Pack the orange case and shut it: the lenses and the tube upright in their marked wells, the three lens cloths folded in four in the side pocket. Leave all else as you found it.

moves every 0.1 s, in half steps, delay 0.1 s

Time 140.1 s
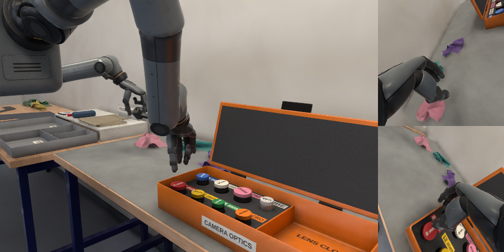C512 R497569450500600500531500595049t517514624i527579625m506579625r487540567e487461362 L451553554499600500400499498034t517478624i526429624m506428624r487459567e336516547

R498498523 L576530466500516500500
R497498521 L578530466502516499500
R497498521 L578530466501516497500
R497500521 L577530468499514498500
R497500521 L575530469500512500500
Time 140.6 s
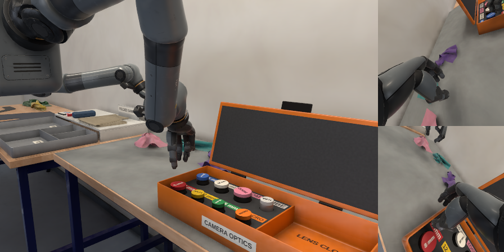C512 R496569456500600500531500595049t517514624i527579625m506579625r487540567e490464364 L471562545500600500401500514034t517478624i526429624m506428624r487459567e357521547

R498498523 L578528469500510500500
R498498523 L578526469499508498500
R499500520 L578526469499508498500
R499498520 L579528468501508497500
R499498520 L579526471502508499500
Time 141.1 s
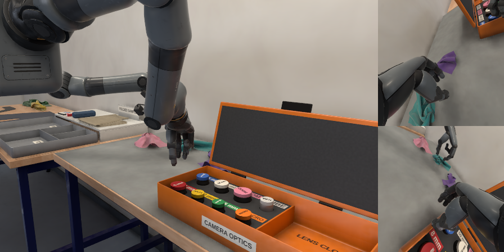C512 R496569462500600500531500595049t517514624i527579625m506579625r487540567e493467368 L494570536499600500403499523034t517478624i526429624m506428624r487459567e383522542

R497498521 L580526470500508500500
R498500523 L580528470499508498500
R500500522 L576534470501506497500
R497498521 L568540473501506497500
R497498518 L546548483
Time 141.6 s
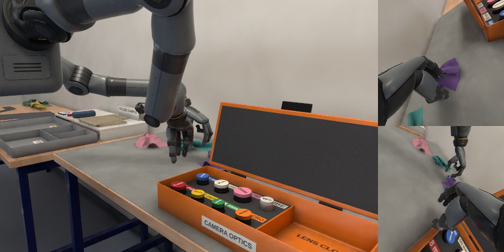C512 R495569468500600500531500595049t517514624i527579625m506579625r487540567e496469372 L515579528500600500405500530034t517478624i526429624m506428624r487459567e405516529

R498498515 L519552493500502500500
R499498513 L504548500
R497498509 L500534500
R498500504 L498520501
hold
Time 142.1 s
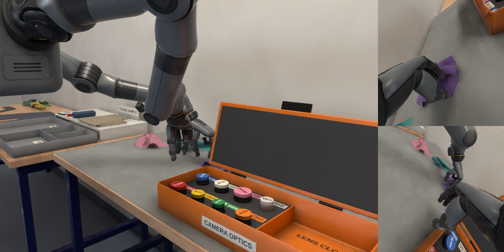C512 R495569471500600500531500595049t517514624i527579625m506579625r487540567e498470374 L518589528499600500405500531034t517478624i526429624m506428624r487459567e412515522

R500500500
hold
hold
L500502500
L502506499
L505510497
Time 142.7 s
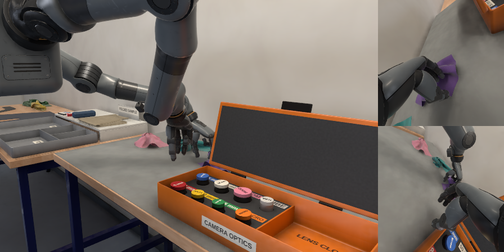C512 R495569471500600500531500595049t517514624i527579625m506579625r487540567e498470374 L518590528500600500405500531034t517478624i526429624m506428624r487459567e413514521

L508512497
L508516497
L507520496
L503514493e530472473
L501506497e516476495
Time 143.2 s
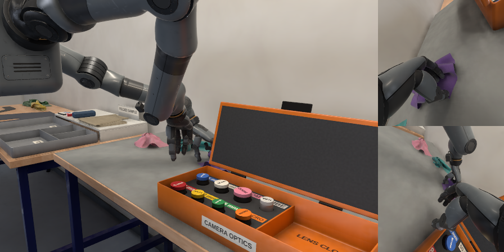C512 R495569471500600500531500595049t517514624i527579625m506579625r487540567e498470374 L520594527500600500405500531034t517478624i526429624m506428624r487459567e419510514

L499502506e507486503
hold
hold
hold
L499500498
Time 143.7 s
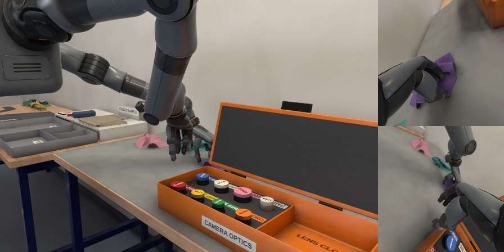C512 R495569471500600500531500595049t517514624i527579625m506579625r487540567e498470374 L520594527500600500405500531034t517478624i526429624m506428624r487459567e421507513

hold
L500498500e491506515
R500498500 Le481516534
Re496506493 Le475524547
Re494510490 L498498501e475528547
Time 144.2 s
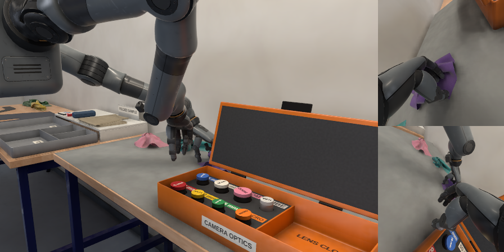C512 R495569471500600500531500595049t517514624i527579625m506579625r487540567e497471373 L520594527500600500405500531034t517478624i526429624m506428624r487459567e418510519

Re491512489 Le478528543
Re491512489 Le480528539
Re488514489 Le484528534
Re488516489 Le488524529
Re489514490 L500500500e491520523
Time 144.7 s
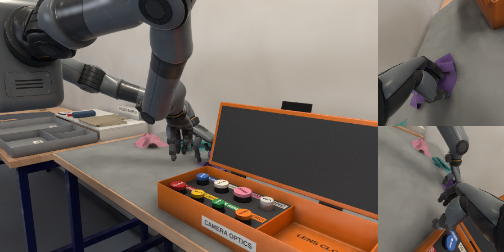C512 R495569471500600500531500595049t517514624i527579625m506579625r487540567e494475370 L519594527500600500405500531034t517478624i526429624m506428624r487459567e413517529

R500500500e493512493 Le494518516
Re494512494 L500500500
hold
hold
hold
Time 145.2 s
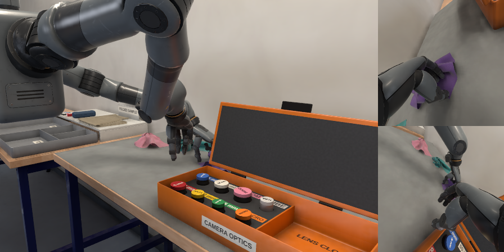C512 R495568471500600500531500595049t517514624i527579625m506579625r487540567e493477369 L520594527500600500405500531034t517478624i526429624m506428624r487459567e412520532

hold
L500504500
L500506500
L501508502
L503508501
L502508499
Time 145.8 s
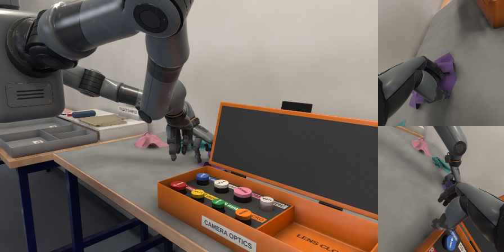C512 R495569471500600500531500595049t517514624i527579625m506579625r487540567e493477369 L520595527500600500405500531034t517478624i526429624m506428624r487459567e413520530

L500506500
hold
R501502502
hold
Lt500499500
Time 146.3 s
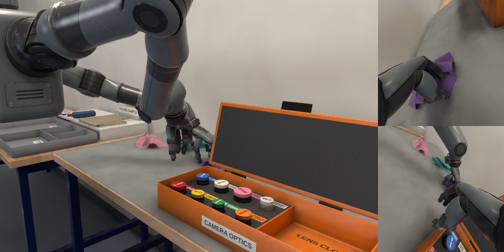C512 R495569471500600500531500595049t517514624i527579625m506579625r487540567e493477369 L520595527499600500405499531034t517479624i526429624m506428624r487459567e413520530

L500508500i500499500
L500510500m500499500
L500512500
Li500499501
Lt500498500
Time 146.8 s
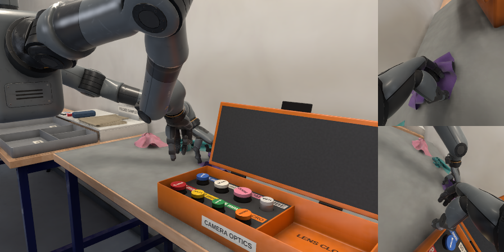C512 R495569470500600500531500595049t517514624i527579625m506579625r487540567e493477369 L520595527500600500405499531035t517480624i526429625m506428624r487459567e414520529

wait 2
L498510501t500495499i500503500m500502500
L498508501t500494500i499505500m500505500
L498508501500500500500i499506500
Lt500496500i499506500m500505500
Lt500495500i499507499m500505500
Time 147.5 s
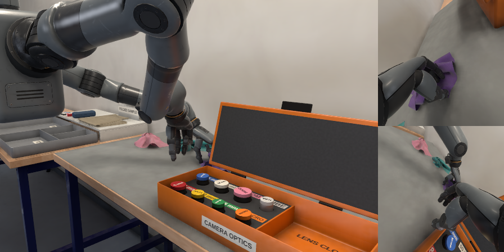C512 R495569470500600500531500595049t517514624i527579625m506579625r487540567e493477369 L521595527500600500405500531028t517476624i525431625m506432624r487459567e413520530

Lt500495500i500503499m500505500
Lt500495500m500505500
Lt500495499m500505500
Lt500495500m500505500
Lt500495500m500505500
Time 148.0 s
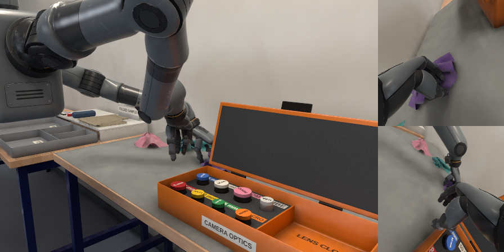C512 R495569470500600500531500595049t517514624i527579625m506579625r487540567e493477369 L520595527500600500405500531017t517470624i525434625m506440624r487459567e413520530

Lm500505500
Lt500494499m500505500
Lt500493499m500505500
Lt500493499m500505500
Lt500493499m500505500
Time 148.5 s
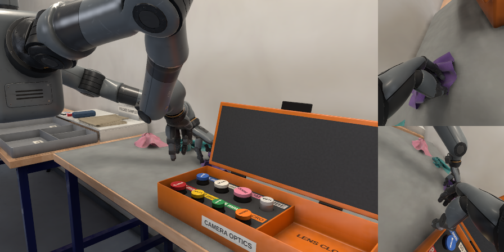C512 R495569471500600500531500595049t517514624i527579625m506579625r487540567e493477369 L520595527500600500405499531012t517469624i525434625m506446625r487459567e413520530

Lt500492499m500505500
Lt500492499
Lt500491499
Lt500490499
Lt500489498
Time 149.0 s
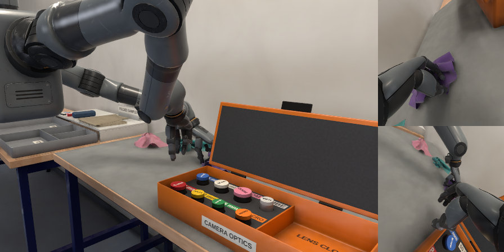C512 R495569470500600500531500595049t517514624i527579625m506579625r487540567e493477369 L520595527499600500405499531008t517467625i525434625m506452625r487459567e413520530

Lt500487498
Lt501484496i500503500m500504498r500500499
Lt503472489i499510497m500510494r500500497
Lt505460481i499517495m500516490
L503508498t505461479i499515494m500518488r500500497
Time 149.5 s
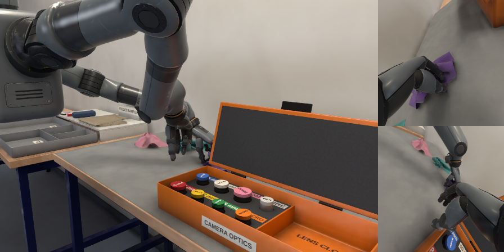C512 R495569471500600500531500595049t517514624i527579625m506579625r487540567e493477369 L520595527499600500405499531000t518455623i525440623m506454624r487459565e413520530

Lt504469482m500511492r500500497
L500502500t505472484m500507495r500500497
Lr500500497
Lr500500497
hold
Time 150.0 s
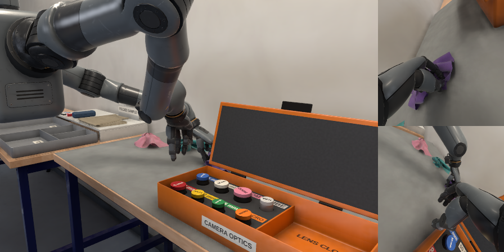C512 R495569471500600500531500595049t517514624i527579625m506579625r487540567e493477369 L520596527500600500405500531000t517449621i525439623m506461619r487459561e413520530

Lr500499497
hold
L500500500
L496494500r500499499
L491488501
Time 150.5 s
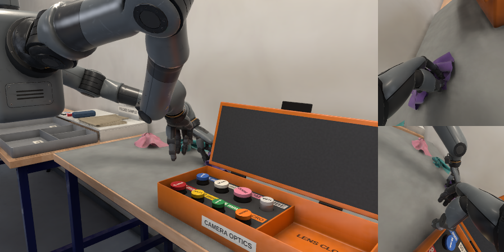C512 R495569471500600500531500595049t517514624i527579625m506579625r487540567e493477369 L520595527500600500405500531000t517448621i525439623m506461620r487458557e413520531

L483484504t504478486r500499499
L474482505
L463488505500498500500
L453494504
L448500505500498500500
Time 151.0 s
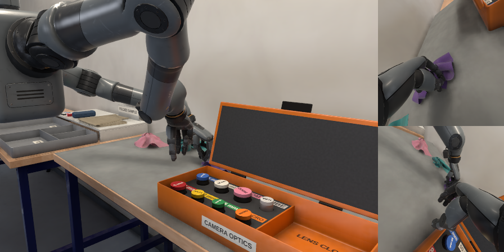C512 R495569471500600500531500595049t517514624i527579625m506579625r487540567e493477369 L513592528500600500405500530000t517445619i525439623m506461620r486457556e403521541

L448498507500498500500t505479487m500503496e447502539
L447500506500496500500e449500535
L448500505t504483489i499511496m500502497r500499499
L448500505t502490494i499507498m500499500r500499498
L448500505498498501500t501498498i500503500m500496502r500499498
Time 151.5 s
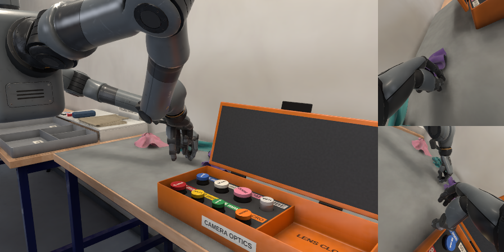C512 R495569471500600500531500595049t517514624i527579625m506579625r487540567e493477369 L500592529500600501404500528000t517444619i525439623m506460618r486457556e392522548

L449500506t500506501i500499501m500492504r500499498
L449500506500498500500t499511503i500497501m500490504r500499500
L448500505500496500500r500501502
L447500506r500502504
L447500506t498506502r500502505
